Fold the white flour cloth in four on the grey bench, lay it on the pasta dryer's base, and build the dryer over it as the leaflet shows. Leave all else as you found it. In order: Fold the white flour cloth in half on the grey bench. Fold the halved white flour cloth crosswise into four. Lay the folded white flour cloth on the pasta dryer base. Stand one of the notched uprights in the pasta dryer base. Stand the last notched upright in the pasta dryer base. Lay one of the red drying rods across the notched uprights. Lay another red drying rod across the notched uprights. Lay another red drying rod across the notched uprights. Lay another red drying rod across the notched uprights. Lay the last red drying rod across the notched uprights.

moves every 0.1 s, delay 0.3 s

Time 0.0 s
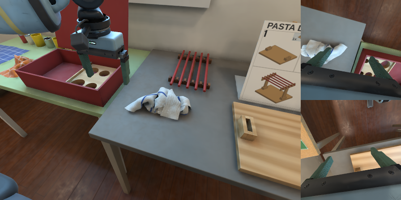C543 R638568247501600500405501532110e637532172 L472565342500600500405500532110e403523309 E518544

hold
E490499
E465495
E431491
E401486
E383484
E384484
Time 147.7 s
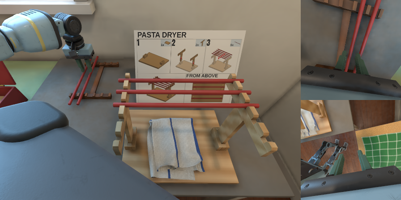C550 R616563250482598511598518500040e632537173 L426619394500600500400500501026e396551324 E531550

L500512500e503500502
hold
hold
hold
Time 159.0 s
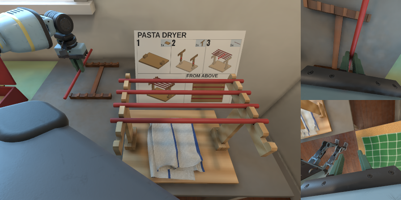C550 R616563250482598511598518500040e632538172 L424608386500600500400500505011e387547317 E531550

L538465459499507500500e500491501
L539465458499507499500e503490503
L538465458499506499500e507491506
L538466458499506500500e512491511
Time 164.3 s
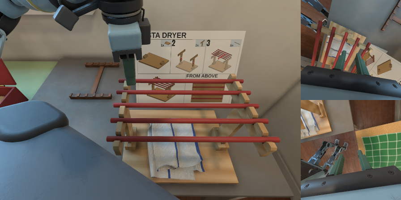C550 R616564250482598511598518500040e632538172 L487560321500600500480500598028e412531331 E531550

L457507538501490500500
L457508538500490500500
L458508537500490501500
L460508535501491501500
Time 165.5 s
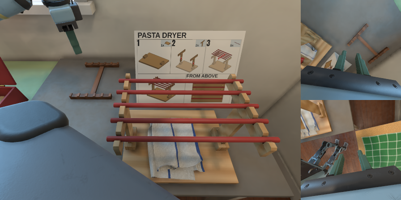C550 R616564250482598511598518500040e632538172 L445566358500600500451500587028e387539316 E531550

hold
hold
hold
hold
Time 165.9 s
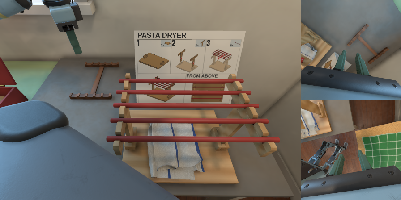C550 R616564250482598511598518500040e632538172 L445566358500600500451500587028e387539317 E531550

hold
hold
hold
hold
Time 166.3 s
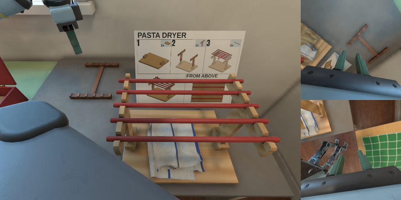C550 R616564250482598511598518500040e632538172 L445566358500600500451500587028e387539317 E531550

done
